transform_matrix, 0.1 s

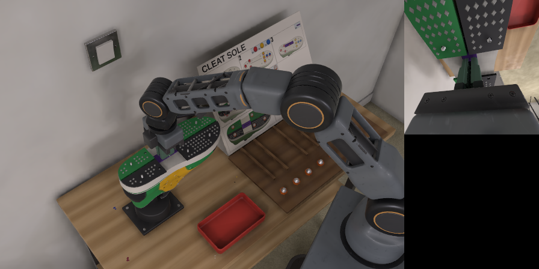R 591 90 220, 0 0 -100, -94 33 0, 4. Camera 141 633 1118, 34 -54 -77, -85 -52 -1
matrix: -0.332 -0.943 0.001 0.591 -0.943 0.332 -0.002 0.090 0.001 -0.002 -1.000 0.220; gripper: 0.004

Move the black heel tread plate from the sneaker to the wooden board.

matrix: -0.332 -0.943 0.002 0.589 -0.943 0.332 -0.003 0.090 0.002 -0.003 -1.000 0.221; gripper: 0.000
